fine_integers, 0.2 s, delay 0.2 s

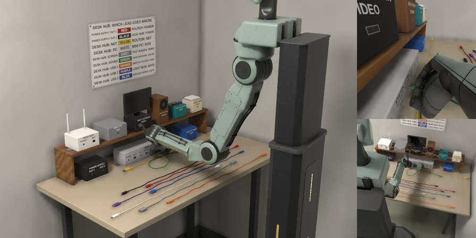R 707 -201 801, 55 -13 -82, -18 -98 3, 0, tips 22 44 128, 25 67 132, 8 54 76, -14 51 67. Base. Camera -765 1601 1760, 56 -76 -32, -80 -59 0
70661,-20117,80144,29117,-2435,8958,0,2212,4363,12795,2483,6690,13160,825,5368,7575,-1374,5150,6700,0,0,0

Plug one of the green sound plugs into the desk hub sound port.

71143,-20083,80041,29035,-2752,8923,0,2547,6451,11575,2944,4465,11626,822,5366,7586,-1376,5146,6709,2,0,1
